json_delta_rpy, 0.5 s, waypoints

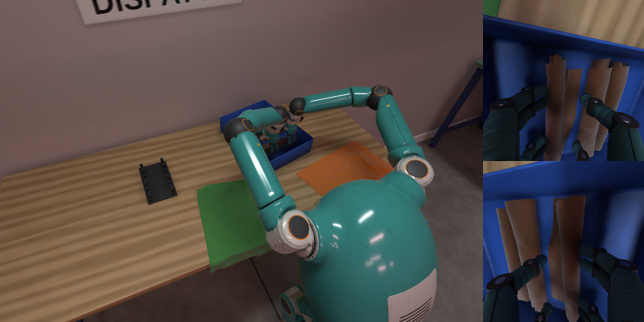R 601 -91 51, 29 5 -96, -94 -18 -29, 49, tips 0 -34 145, 12 33 146, -12 32 146. L 583 10 52, 29 5 -96, 94 19 29, 48, tips 0 33 146, 12 -31 146, -12 -32 146. Base. Camera -237 540 977, 62 -31 -72, -44 -90 1

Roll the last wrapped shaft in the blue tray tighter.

{"right": {"position": {"x": 9.0, "y": 2.4, "z": -3.9}, "rotation": {"roll": 0.0, "pitch": 0.1, "yaw": 0.1}, "thumb": {"thumb_x": 0.0, "thumb_y": 0.3, "thumb_z": 0.0}, "index": {"index_x": 0.0, "index_y": -0.4, "index_z": -0.1}, "middle": {"middle_x": 0.0, "middle_y": 0.5, "middle_z": 0.7}}, "left": {"position": {"x": 9.1, "y": 1.6, "z": -3.0}, "thumb": {"thumb_x": 0.0, "thumb_y": -0.2, "thumb_z": 0.0}, "index": {"index_x": 0.0, "index_y": -0.3, "index_z": 0.1}, "middle": {"middle_x": 0.0, "middle_y": 0.3, "middle_z": -0.2}}, "base": {"forward": -0.1, "left": 0.2, "turn_left": 0.0}}
